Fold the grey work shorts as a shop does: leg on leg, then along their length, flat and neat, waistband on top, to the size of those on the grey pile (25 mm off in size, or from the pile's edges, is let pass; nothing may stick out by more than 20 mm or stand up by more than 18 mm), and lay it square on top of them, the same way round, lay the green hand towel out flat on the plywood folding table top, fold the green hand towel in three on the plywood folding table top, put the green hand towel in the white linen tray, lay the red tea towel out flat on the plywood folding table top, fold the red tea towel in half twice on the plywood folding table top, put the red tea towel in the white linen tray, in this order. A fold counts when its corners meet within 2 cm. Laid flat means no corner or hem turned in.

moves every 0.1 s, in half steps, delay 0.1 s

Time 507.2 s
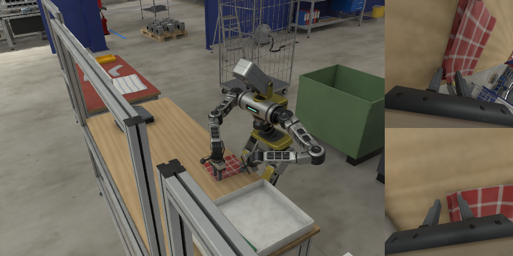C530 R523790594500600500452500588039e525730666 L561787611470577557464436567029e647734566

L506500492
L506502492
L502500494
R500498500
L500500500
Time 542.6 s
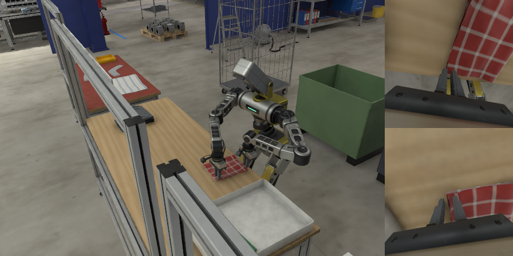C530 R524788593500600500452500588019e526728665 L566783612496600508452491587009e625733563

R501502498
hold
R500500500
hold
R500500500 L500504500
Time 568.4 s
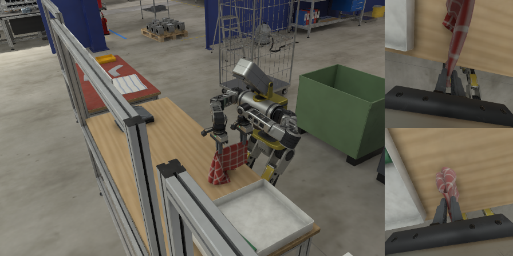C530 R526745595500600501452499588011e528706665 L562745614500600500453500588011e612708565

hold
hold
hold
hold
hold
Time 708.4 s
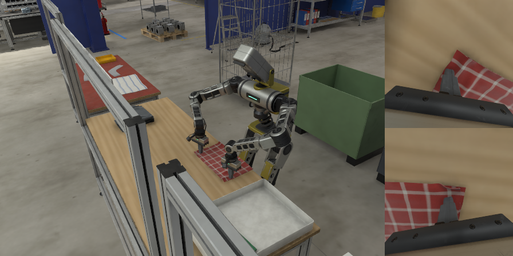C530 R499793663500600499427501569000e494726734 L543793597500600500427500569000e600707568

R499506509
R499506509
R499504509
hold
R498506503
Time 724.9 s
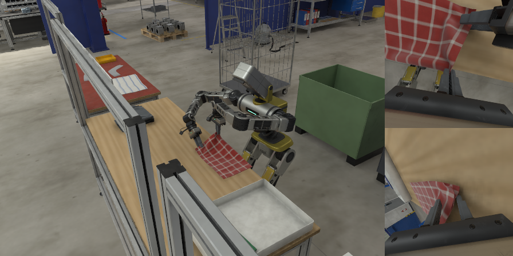C530 R500788671536573442466569564036e505742771 L530768682500600500450500586003e558710615

R505498503508506481500
R504498505508504481500
R503498502509504484500
R503500502509506484500
R503500502509506484500
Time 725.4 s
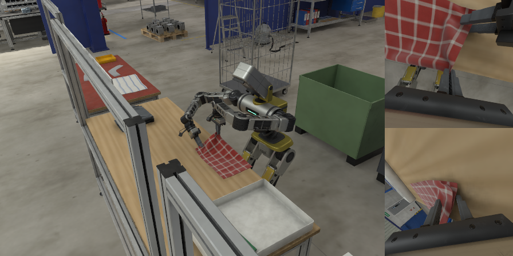C530 R501788672545571446481567571036e504743768 L530768682500600500450500586003e558710616

R503500499507506483500
R502498497507504483500
R502498494510504482500
R505498489509506484497
R505498486509506484500
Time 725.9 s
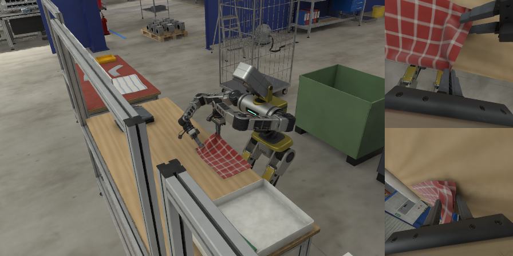C530 R502788671554567448495563577036e502744765 L530768682500600500450500586003e558710616

R505498486507504486500
R503500492503502492500
hold
R500500500
hold
hold
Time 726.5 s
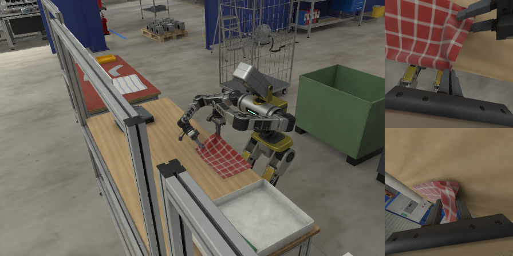C530 R503787669558564449503561580033e501746762 L530768682500600500450500586003e558710616

hold
R501502503500500500495
R499502504501500498488
R499502504
R501504503500500500494
R501504503
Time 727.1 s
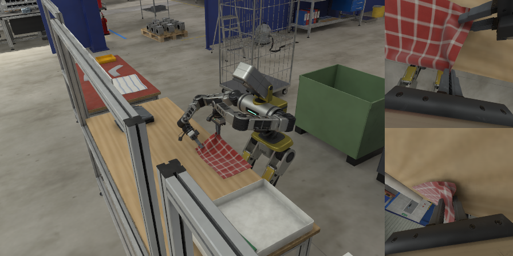C530 R503788669558564450503560580015e501746762 L530768682500600500450500586003e558710616

R499502504500500500495
R499502504
R502504504500500500495
R501504506500500500495
R499504504
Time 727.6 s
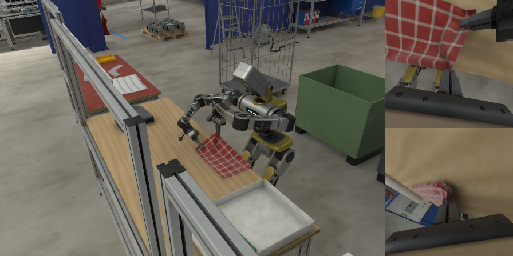C530 R503789671558564450503560580003e501746763 L530768682500600500450500586003e558710616

hold
hold
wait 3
R496488495503498509500
R492478490505494518500 L503498499
R492474487507492522500 L506498499
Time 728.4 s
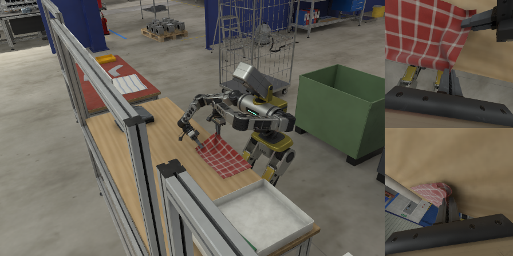C530 R502788671557566451501560580003e501745763 L530768682500600500450500586003e558710616

R493476485507492522500 L504498498
R495476487507492522500 L504498498
R496476485506492519500 L505498496
R499476484506492519500 L506496495
R499476484507492522500 L506496495
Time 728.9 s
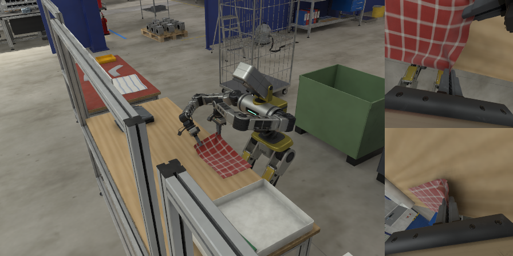C530 R501782667547578458485553583003e498742758 L531768682500600500450500586003e558710615

R501476484507490522500 L508496496
R503476485508492520500 L507496493
R506476485508494517500e488480475 L508496491
R509476484505494513500e489480473 L510494490
R510476482505494511500e489480473 L511492488
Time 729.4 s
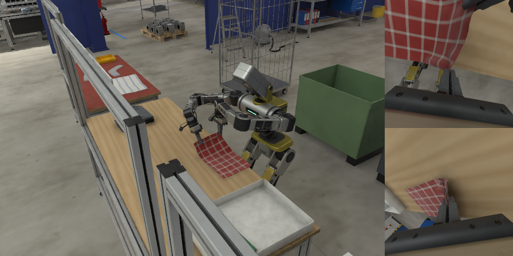C530 R501775662532589468468542585003e494737751 L533767680500600500450500586003e559709612

R508478481505496511500e490486472 L510492485
R508478481505496511500 L510492485
R511478481505496511500 L511490484
R510480478505496511500 L512490482
R510480478507496512500 L515490481
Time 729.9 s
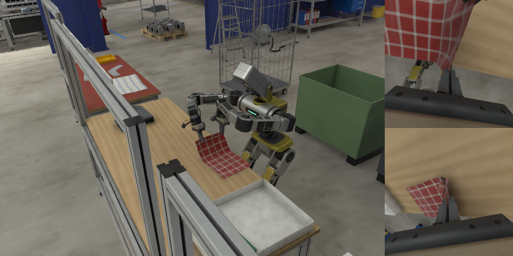C530 R504768657524593473460534585003e492733742 L536764676500600500450500586003e561708608

R510480478507496512500 L514490480
R512482479505496511500 L515490479
R512484479505496511500 L515492479
R511484476507496512500 L516492480
R511486476508496510500 L516492480
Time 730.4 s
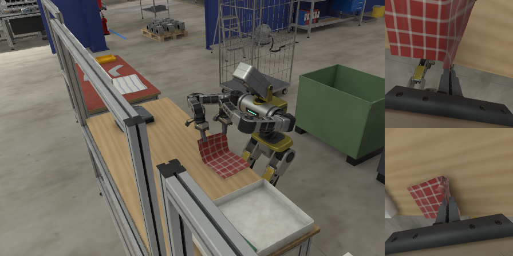C530 R507763651514597480453525585003e490728732 L540762670500600500450500586003e565707602

R511488476507498507500 L515492479
R513488475507500505500 L515492479
R514488473508500503500 L516492477501500498500
R514490476509500504500 L517494478503500499500
R514490476509500504500 L517496478
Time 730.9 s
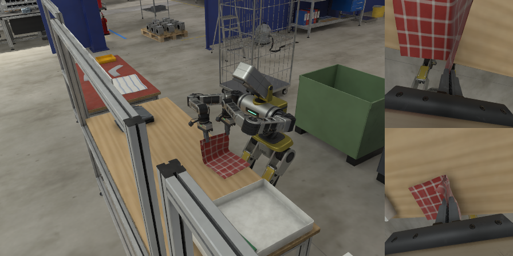C530 R511760645509599487450515585003e491724720 L544759664499600501450499586003e569706596

R514490476509500504500 L517494478502500501500
R515492474508500503500 L519494476
R515494474508500503500 L517496475503500499500
R514496476508500503500 L516498477
R507498486506500502500 L512498486
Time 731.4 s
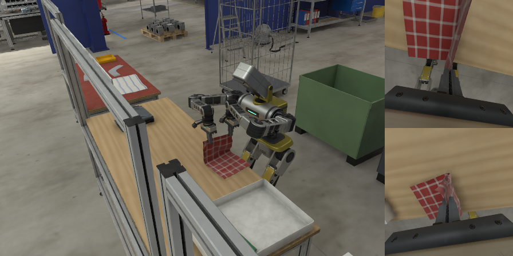C530 R515758638506600496450506586003e493720707 L548758657498600502450497586003e575707588

hold
hold
R498500499
hold
hold
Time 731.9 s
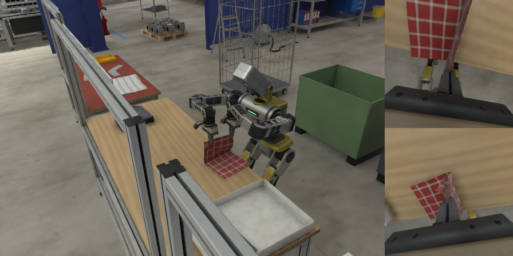C530 R517757636505600499450503586003e495719704 L550757655498600503450497586003e576707586

hold
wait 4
R502502497503496499500e502492497 L501502498502496501500
R507506490506492499500e506488487 L502504497503492499500
R511508488506490499500e509486480 L502504497503490499500
R510506490506490499500e509486484 L502504497502492501500
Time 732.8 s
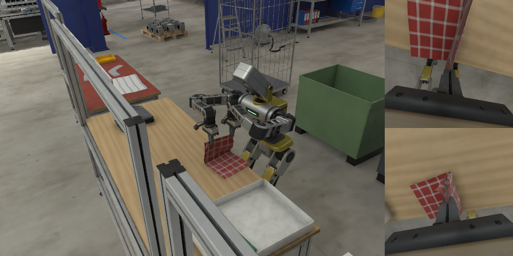C530 R517758635505600501447502585003e495718702 L550758655498600504447496585003e577707586

R505502496 L501502498502496501500
hold
hold
hold
hold
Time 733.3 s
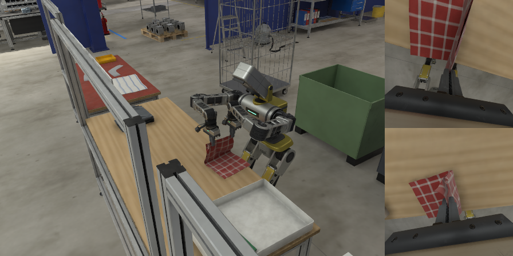C530 R519759634505600504444500583003e496716700 L550758654497600505444495583003e578707585

hold
R499500502 B500500502
R498500503 L499500502 B500500505
R497500505500502500500 L498500503 B500500508
R495500507 L497500505500502500500 B500500511
R494500508500502500500 L497500505500504500500 B500500513
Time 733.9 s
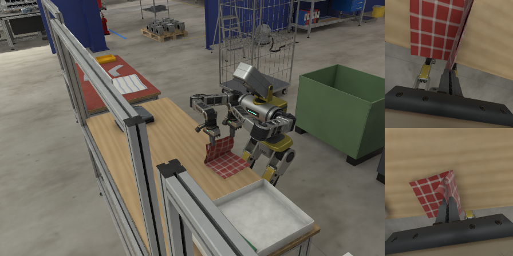C530 R519759633505600504443500582003e496716699 L550758654497600505443495582003e579707585

R492500511500504500500 L497500508500504500500 B500500515
R489500514500506500500 L494500511500504500500 B500500517
R488500519500506500500 L492500511500506500500 B500500519
R487500520500506500500 L493500512500508500500 B500500520
R485500522500508500500 L492500514500508500500e489492514 B500500521
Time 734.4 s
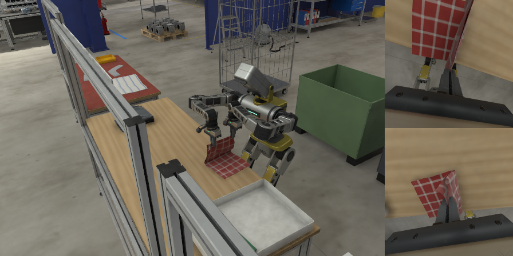C530 R520759631505600503441500581003e494717697 L551758653497600504441495581003e583707585

R485500524501508498500 L489500517500508500500 B500500522
R484500525501508498500 L488500516500508500500 B500500522
R483500525501508501500 L491500516500508500500 B500500522
R483500525501508501500 L489500517500508500500 B500500523
R484500526500508500500 L489500517500508500500 B500500522
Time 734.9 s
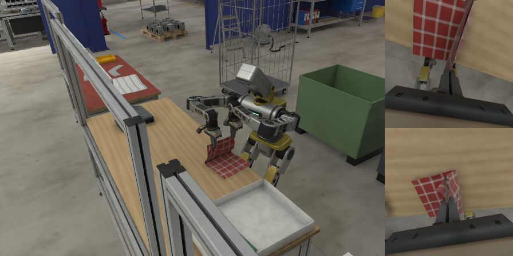C530 R521759631506600504441500581003e490717694 L551758652497600504441495581003e588706587

R482500527500510500500 L490500516500508500500 B500500521
R481500527500510500500 L489500517500510500500 B500500520
R484500524500508500500 L490500515500508500500 B500500519
R486500523500506500500 L489500515500508500500 B500500517
R485500522500506500500 L492500515501508501500 B500500515
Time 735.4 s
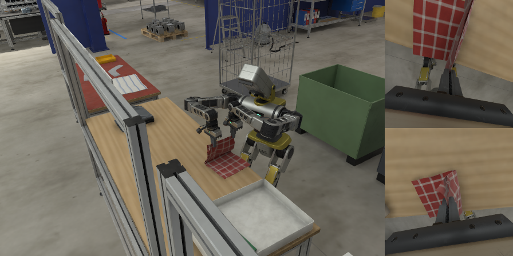C530 R520759631505600504441500581003e487718693 L551758652497600504441495581003e592707590

R486500520500506500500 L492500515500506500500 B500500513
R487500519502506499500 L492500512500506500500 B500500511
R490500516502506499500 L495500509 B500500509
R492500512500504500500 L496500508500504500500 B500500506
R493498511500504500500 L495500507500504500500
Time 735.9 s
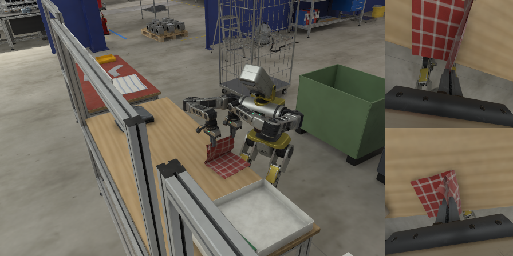C530 R520759632506600504442500581003e485718693 L551758653497600504442495581003e594707592

R495500509 L495500507
R495500507500502500500 L497500505502502499500
hold
R498500501
hold
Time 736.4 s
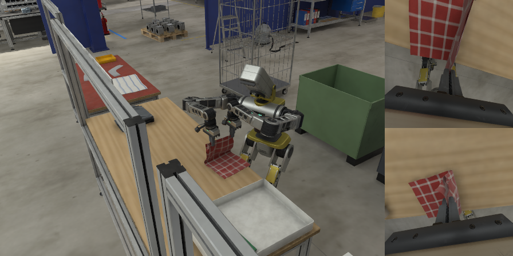C530 R519759634506600504444500583003e484718695 L550758654497600505444495582003e593707593

hold
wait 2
R505506493503498503500 L505506493501500502500
R510510487508498507500 L512512486505498503500
R513512484509498508500 L513516482507498505500
R513512484509498508500e514488466 L513516482507498505500
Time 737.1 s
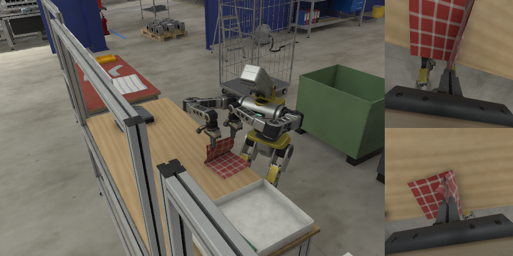C530 R520761632503600507443496582003e485718692 L552760652496600507443491582003e595708590

R512514486508498507500e516480466 L513516484505498503500
R512514486508496507500e516482469 L512514483505498503500
R512514486508496507500e516488469 L512514483505498503500
R512514486508498507500e518488468 L513516484505498503500
R513514484508498507500e519484469 L513516484504498505500
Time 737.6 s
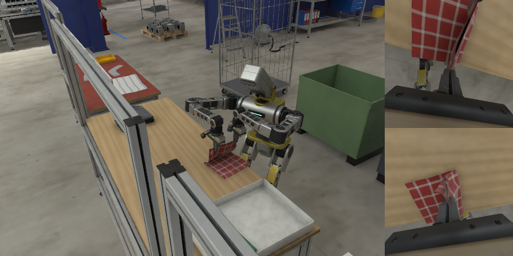C530 R523764628496599515441485580003e489715683 L555764648492599512442485580003e602713584

R510514484508498507500e521488468 L513518484504498505500
R510514484509496508500e521496468 L513518484505498503500
R512516486509496508500e521500468 L510516484507498505500
R512516486509498508500e524500466 L512516486507498505500
R512516486509500508500e526494466 L512516486507500505500
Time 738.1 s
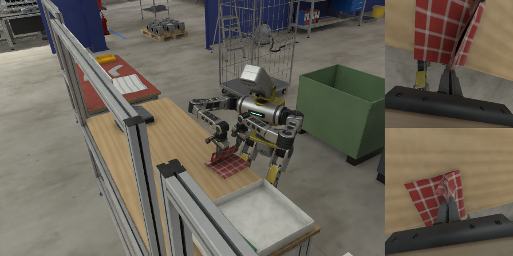C530 R526769624489596524441474576003e495712673 L558769643487598517441478578003e610718578

R512516486509500508500e529490466 L512516486508500504500
R512516486509500508500e529492469 L512516486507500505500
R512518486509500505500e529496469 L512518486507500505500
R510518487509500505500e530494471 L510518487508500507500
R510516487509498508500e533498468 L510518487508500507500
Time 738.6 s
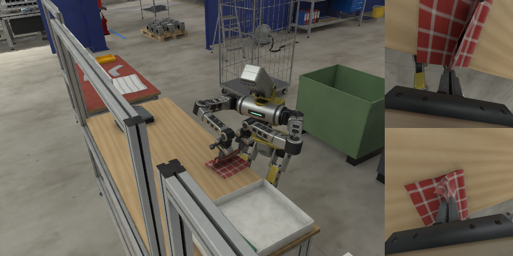C530 R529773620482593533443463573003e503711664 L562773640482595524443470576003e620724574

R510516487509498508500e533504468 L513516487507500505500
R510518487509500508500e536502468 L512516486507500505500
R510518487509500508500e537502470 L510518487507500505500
R510516487511498507500e539504471 L510518487507500505500
R510518487511498507500e540510470 L510518487505500503500
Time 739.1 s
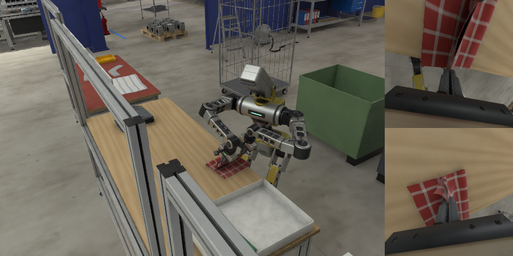C530 R532778616475588541445452569003e512711656 L565778636477592530444462574003e630730572

R510518487509500508500e539516472 L510518487505500503500
R510518487509500508500 L510518487507500505500
R510518487509500508500 L510518487505500503500
R508516488509498508500 L508516488505500503500
R505510493507498505500 L507510492
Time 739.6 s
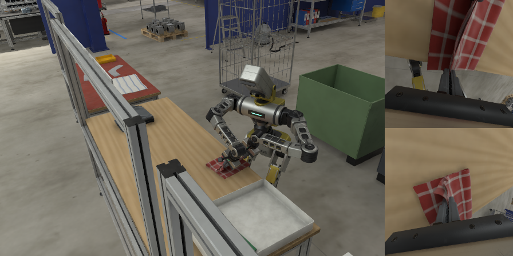C530 R535783612468581549449442563003e523716649 L567783632474590535446456572003e640734571

hold
hold
hold
hold
R502504496 L502504496
R504510492503500500500 L502508493501500502500
